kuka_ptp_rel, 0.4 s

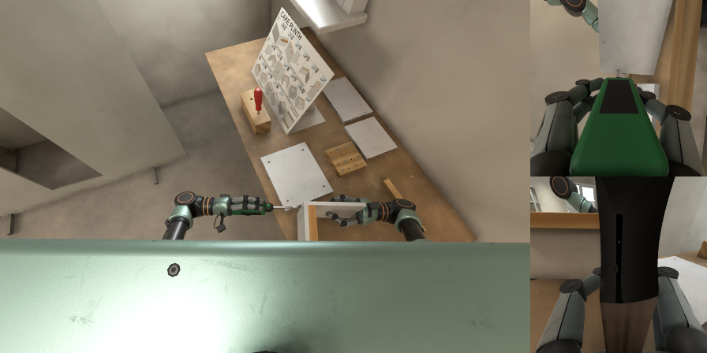R joints 1 22 47 107 -104 -44, 321 -212 80, 2 100 0, 100 -2 7, 5, tips 0 -10 144, 12 13 146, -12 11 146. L joints -7 2 69 91 -92 -117, 321 20 99, -3 -100 0, -1 0 -100, 35, tips 0 26 145, 12 -27 146, -12 -26 146. Torso joints 806. Base. Camera 113 1 786, 42 0 -91, 1 -100 0

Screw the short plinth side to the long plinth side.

R: GRIP(0.0)
L: PTP_REL {A1 0.01, A2 -0.22, A3 -0.02, A4 -0.21, A5 0.08, A6 -0.01}
L: GRIP(20.3)
